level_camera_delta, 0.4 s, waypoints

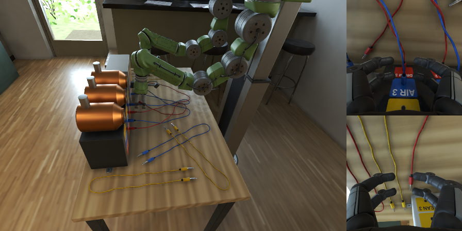R -151 609 1125, -2 100 0, 7 1 -100, 33, tips 18 -24 131, 18 25 130, -18 24 131, -18 -25 131. L -142 586 747, -10 100 -1, 15 0 -99, 37, tips 18 26 132, 18 -28 130, -18 -26 131, -18 26 131. Base. Camera 672, 4 66 75, 100 -6 0

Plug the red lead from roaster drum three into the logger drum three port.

R500526476499499501499t500500500i500500500m500500500r500499500 L548483488500530495496t500499499i500503500m500500500r500498500 B500500500
